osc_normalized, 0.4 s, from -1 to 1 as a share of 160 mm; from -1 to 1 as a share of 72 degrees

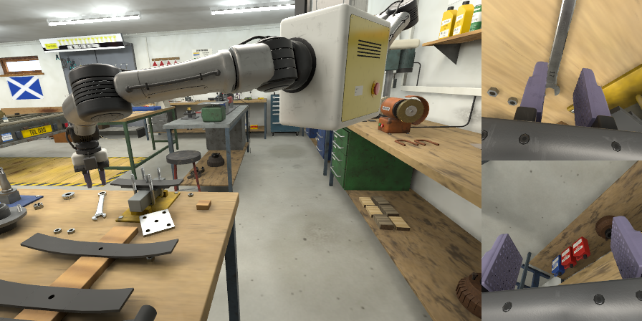R 275 -415 337, 0 0 -100, 0 -100 0, 94. L 533 547 89, 0 0 -100, -28 -96 0, 30. Base. Camera -347 710 383, 70 -65 -30, -69 -72 -4

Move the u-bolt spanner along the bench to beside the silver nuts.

[0.000, 0.000, 0.000, 0.000, 0.000, 0.000, -1.00, 0.008, 0.009, -0.121, 0.003, 0.002, -0.005, 0.36, 0.000, 0.000, 0.000]
